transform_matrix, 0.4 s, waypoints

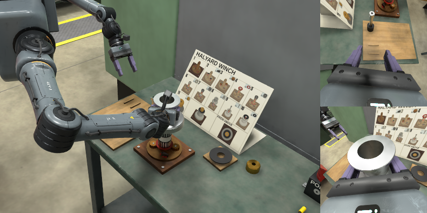R 468 -269 225, 42 83 -38, 89 -45 0, 78. L 404 138 157, 22 -68 -71, -95 -30 0, 64. Base. Camera 121 -1312 1050, 24 77 -60, 96 -27 3
right matrix: 0.166 0.892 0.420 0.468 0.337 -0.452 0.826 -0.269 0.927 0.004 -0.376 0.225; gripper: 0.078
left matrix: 0.214 -0.953 0.216 0.404 -0.672 -0.304 -0.675 0.138 0.709 0.000 -0.705 0.157; gripper: 0.064
base: 0.000 0.000 0.000

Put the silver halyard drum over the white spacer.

right matrix: 0.163 0.892 0.422 0.468 0.332 -0.452 0.828 -0.270 0.929 0.005 -0.370 0.148; gripper: 0.068
left matrix: 0.214 -0.953 0.216 0.405 -0.672 -0.304 -0.676 0.138 0.709 0.000 -0.705 0.158
